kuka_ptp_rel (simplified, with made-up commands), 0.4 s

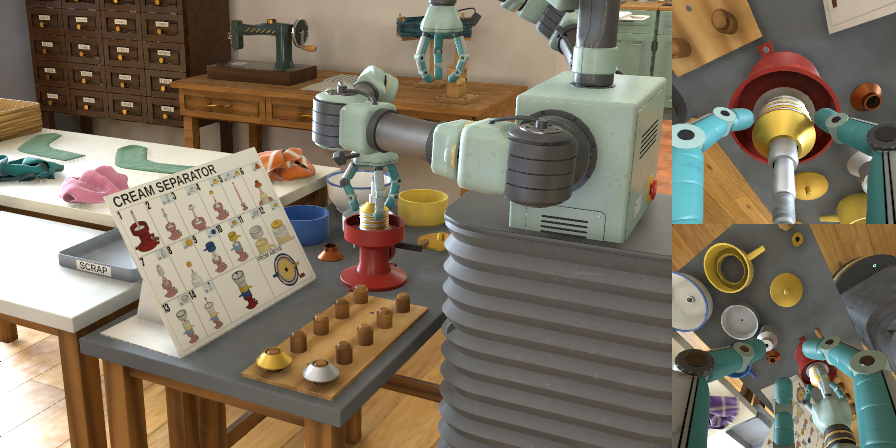R joints 131 60 -103 90 -129 147 34, 438 -410 382, 0 0 -100, -47 88 0, 39, tips 0 -28 146, 24 14 146, -24 14 146. L joints 92 -10 -90 72 -123 110 54, 468 -149 151, 0 0 -100, 99 13 0, 63, tips 0 40 147, 34 -20 147, -34 -19 146. Torso joints 274. Base. Camera -263 1374 675, 45 -84 -32, -88 -47 0

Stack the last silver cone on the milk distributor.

R: GRIP(40.0)
L: PTP_REL {A1 0.63, A2 -0.10, A3 0.19, A4 -0.33, A5 0.36, A6 0.40, A7 -0.41}
L: GRIP(67.8)
L: SET_thumb({thumb_x 0.0, thumb_y 1.5, thumb_z 0.0})
